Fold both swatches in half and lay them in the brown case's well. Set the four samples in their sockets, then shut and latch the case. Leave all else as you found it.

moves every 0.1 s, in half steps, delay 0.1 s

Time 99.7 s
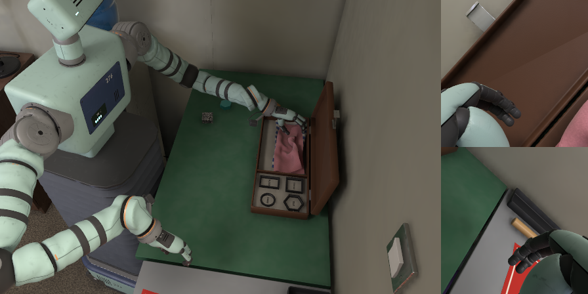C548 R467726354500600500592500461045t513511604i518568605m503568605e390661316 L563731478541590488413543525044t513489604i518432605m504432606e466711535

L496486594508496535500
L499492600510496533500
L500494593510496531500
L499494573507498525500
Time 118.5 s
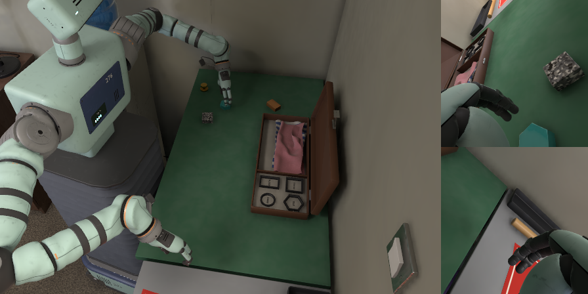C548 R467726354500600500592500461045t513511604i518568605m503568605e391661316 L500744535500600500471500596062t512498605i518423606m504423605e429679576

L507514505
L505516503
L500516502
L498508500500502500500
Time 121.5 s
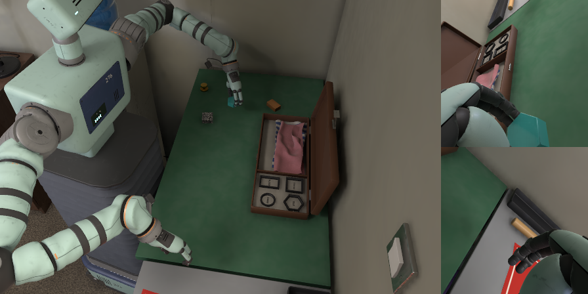C548 R467726354500600500592500461045t513511604i518568605m503568605e391661316 L512732512499600501456499590039t513487604i517436605m503436605e446672575

L541494399498488498500e572540461
L541494399500488498500e571554451
L541496399500488498500
L543498397498488498500
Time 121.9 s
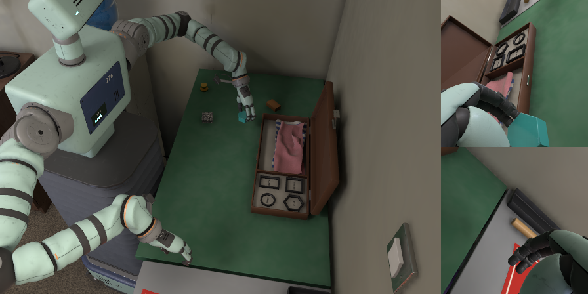C548 R467726354500600500592500461045t513511604i518568605m503568605e391661316 L521732490500600501448499585039t513487604i517436605m503436605e462681564

L543496397498488500500
L541496399500488500500
L541496397500488498500
L543498397500488498500
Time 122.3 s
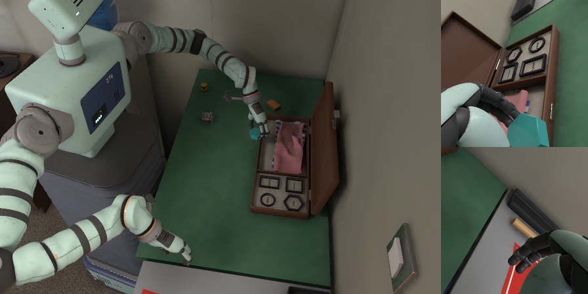C548 R467726354500600500592500461045t513511604i518568605m503568605e391661316 L531732468499600500440499580039t513487604i517436605m503436605e477691547

L543498397500488498500
L541496397500488498500
L541496399500488498500t500483497
L541496399500488498500
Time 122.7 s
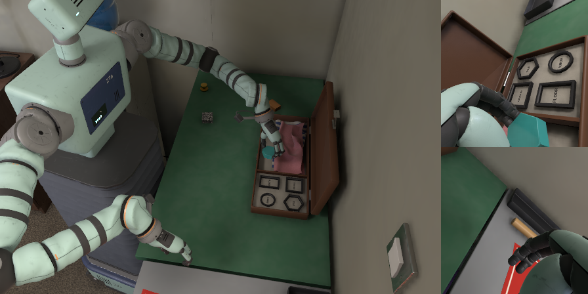C548 R467726354500600500592500461045t513511604i518568605m503568605e390661316 L541732445499600500433499574039t513487604i517436605m503436605e487695525

L541498399500488498500
L539502400500488498500
L537506402500490498500
L533518413500490498500
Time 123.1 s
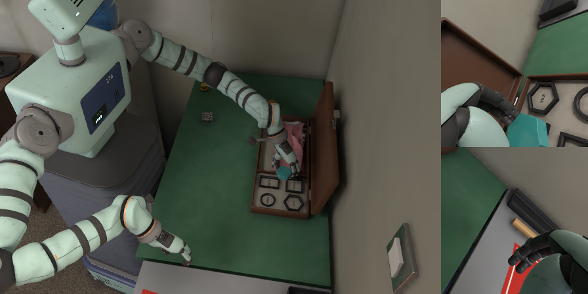C548 R467726354500600500592500461045t513511604i518568605m503568605e390661316 L551733423499600500426499567039t513487604i517436605m503436605e493693501

L528530430500490498500
L519534448500492498500
L510530466502494498500
L503518483
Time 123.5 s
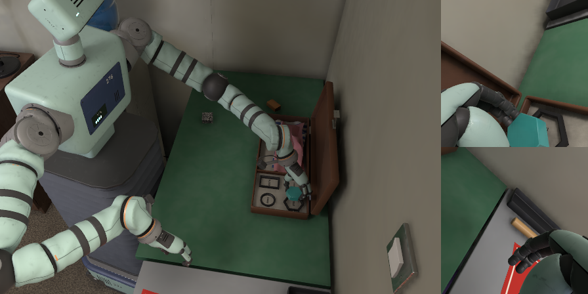C548 R467726354500600500592500461045t513511604i518568605m503568605e390661316 L556740411499600500422499562039t513487604i517436605m503436605e492690484

hold
hold
hold
hold
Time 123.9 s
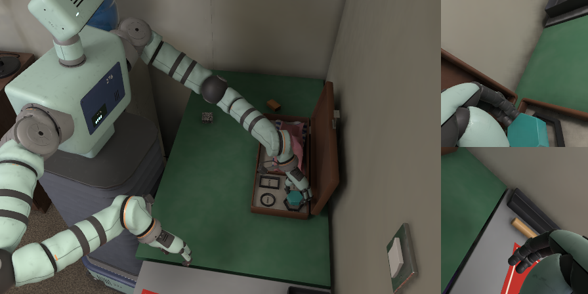C548 R467726354500600500592500461045t513511604i518568605m503568605e390661316 L556741410500600500422500562039t513487604i517436605m503436605e492690482

hold
L499500504498504500500
L497504505498508500500
L497508505500508500500
L497508505
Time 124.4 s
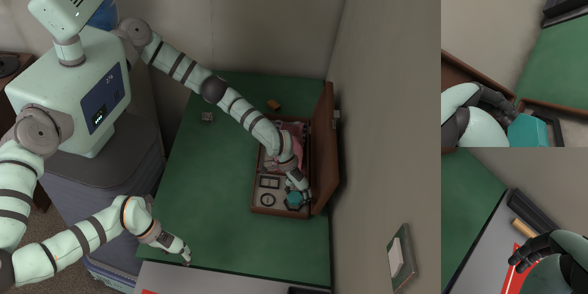C548 R467726354500600500592500461045t513511604i518568605m503568605e390661316 L556743411500600500424500565039t513487604i517436605m503436605e492690483

L497508505
L498508502
L498508502
L497510505
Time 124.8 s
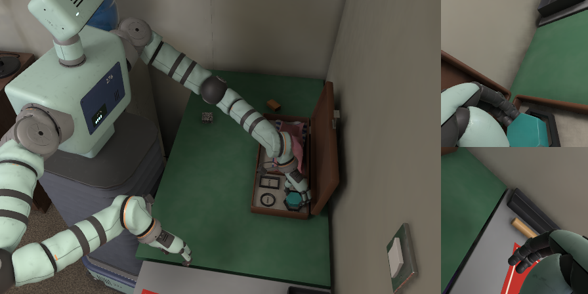C548 R467726354500600500592500461045t513511604i518568605m503568605e390661316 L556745411500600500425500566039t513487604i517436605m503436605e491690482

L498496502
hold
L498498502
hold
